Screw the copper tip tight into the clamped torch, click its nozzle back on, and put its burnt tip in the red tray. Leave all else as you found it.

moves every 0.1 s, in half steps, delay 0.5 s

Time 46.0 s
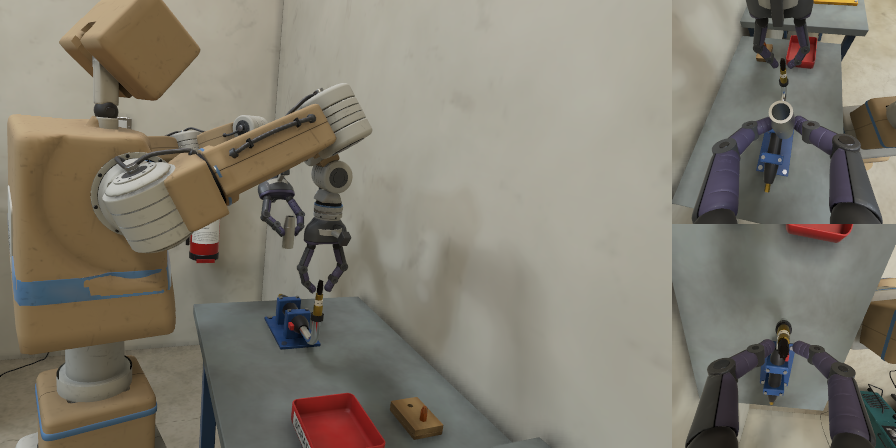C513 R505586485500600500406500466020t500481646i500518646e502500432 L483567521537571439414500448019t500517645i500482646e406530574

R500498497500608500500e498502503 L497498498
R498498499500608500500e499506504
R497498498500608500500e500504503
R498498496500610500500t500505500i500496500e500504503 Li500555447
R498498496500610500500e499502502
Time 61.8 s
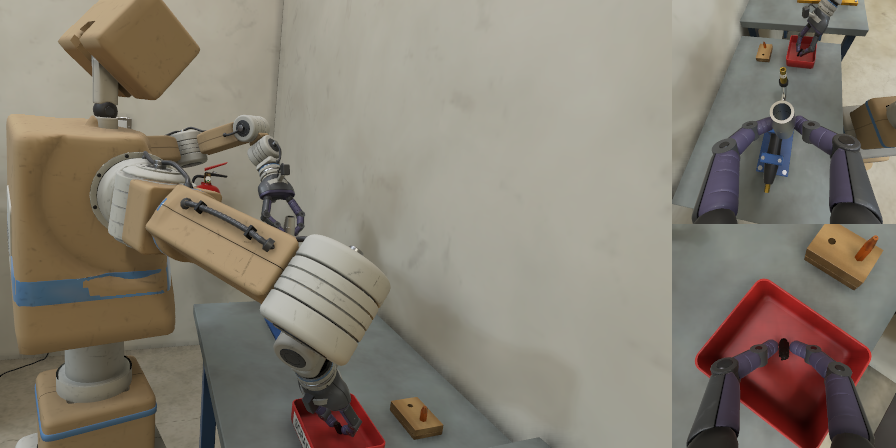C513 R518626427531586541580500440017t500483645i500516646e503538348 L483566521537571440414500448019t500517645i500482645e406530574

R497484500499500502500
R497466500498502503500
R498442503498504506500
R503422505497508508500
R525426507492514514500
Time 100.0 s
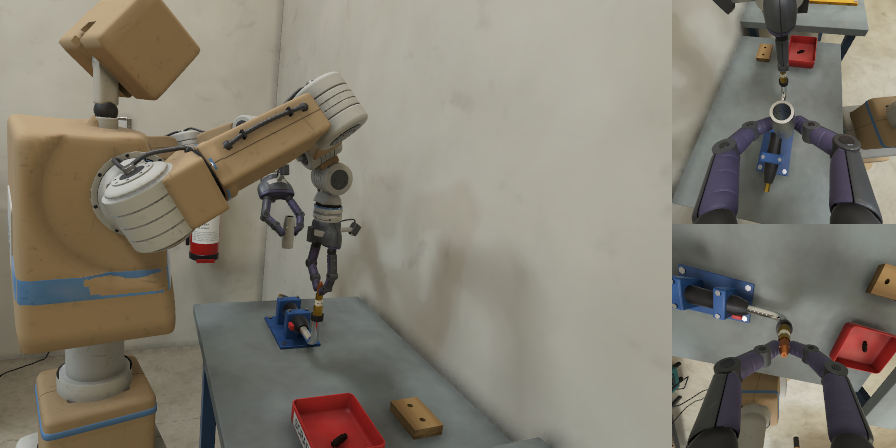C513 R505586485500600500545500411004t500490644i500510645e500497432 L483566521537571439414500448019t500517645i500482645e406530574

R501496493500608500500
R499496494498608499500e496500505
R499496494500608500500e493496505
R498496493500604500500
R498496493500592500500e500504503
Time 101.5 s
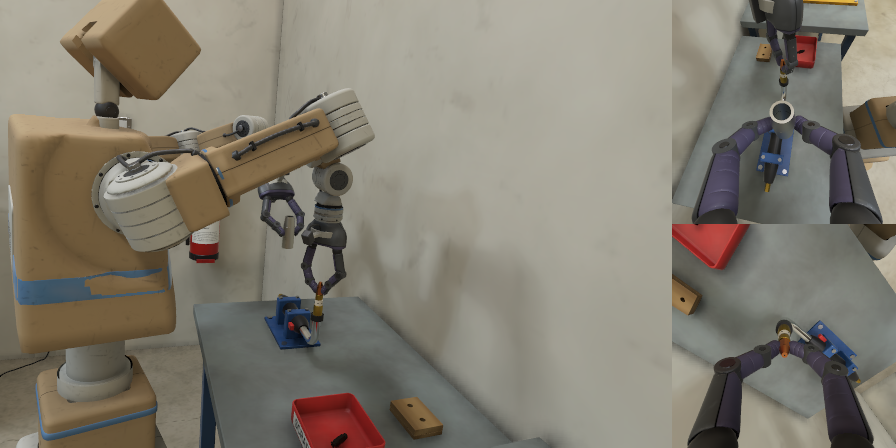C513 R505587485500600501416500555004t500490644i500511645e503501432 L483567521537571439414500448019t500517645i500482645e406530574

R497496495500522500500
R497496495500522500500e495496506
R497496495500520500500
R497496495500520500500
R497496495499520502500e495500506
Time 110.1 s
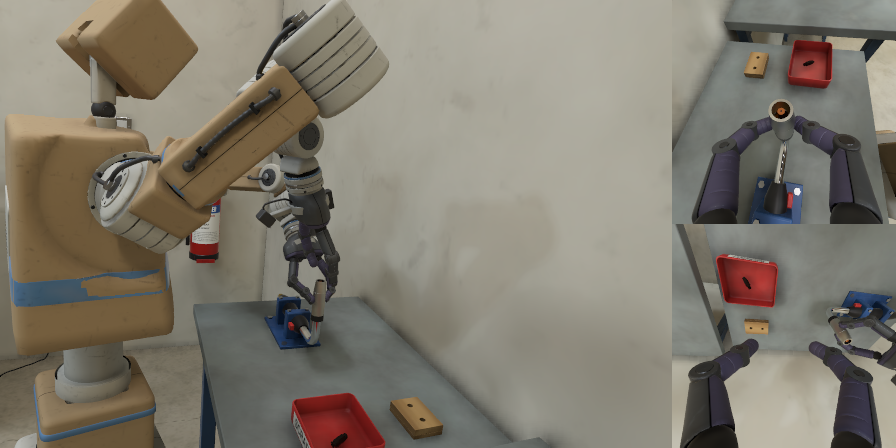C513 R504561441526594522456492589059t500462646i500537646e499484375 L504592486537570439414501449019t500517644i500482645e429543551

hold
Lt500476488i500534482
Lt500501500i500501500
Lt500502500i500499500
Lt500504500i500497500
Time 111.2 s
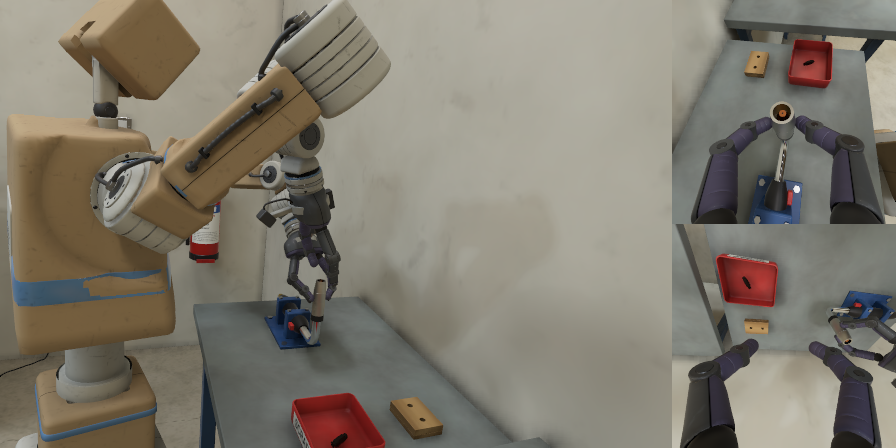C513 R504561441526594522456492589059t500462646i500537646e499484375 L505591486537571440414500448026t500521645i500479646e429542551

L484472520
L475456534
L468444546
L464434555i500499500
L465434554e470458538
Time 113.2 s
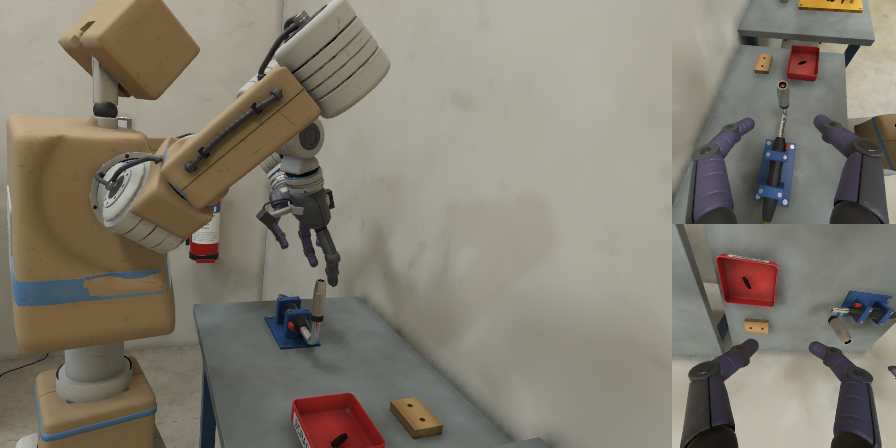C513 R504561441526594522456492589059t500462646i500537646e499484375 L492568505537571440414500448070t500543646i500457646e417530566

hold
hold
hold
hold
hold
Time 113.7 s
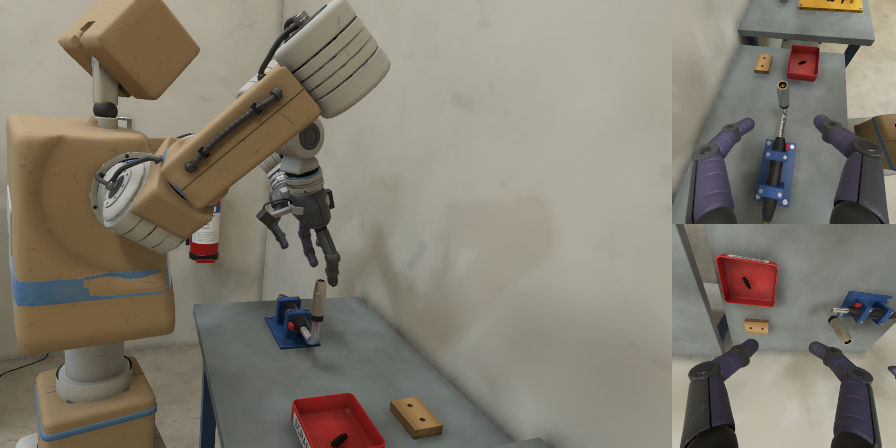C513 R504561441526594522456492589059t500462646i500537646e499484375 L492568505537571440414500448070t500543646i500457646e417530566

done
